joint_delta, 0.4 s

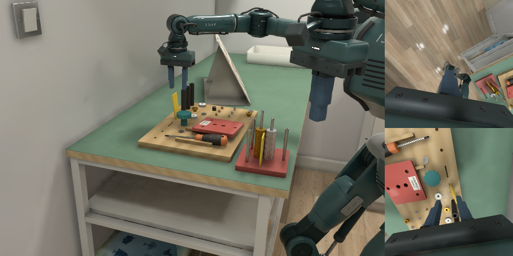R joints 95 54 -95 68 -87 91 -49, 542 -416 945, -1 0 -100, 89 -46 -1, 36. L joints 129 63 -104 108 -67 105 64, 390 306 1103, 0 0 -100, 32 -95 0, 0. Torso joints 356. Base. Camera 673 837 1310, -13 -91 -39, -99 14 1

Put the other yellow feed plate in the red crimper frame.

R488497505486493492489500 L501499501499501501500501 B500500500
